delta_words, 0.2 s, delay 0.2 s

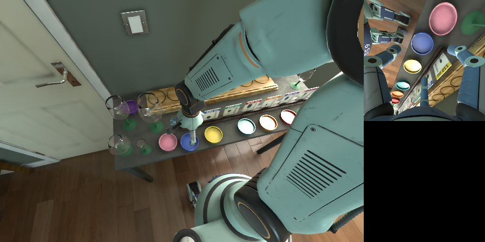R 28 559 254, 0 100 0, -19 0 98, 105, tips 0 -61 147, 52 30 147, -52 30 147. Base. Head -14 62. Camera 717, 0 88 47, 100 0 0

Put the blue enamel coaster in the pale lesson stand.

R right 8 down 66 near 2 cw 16t500500500i500500500m500500500 B500500500 E501500
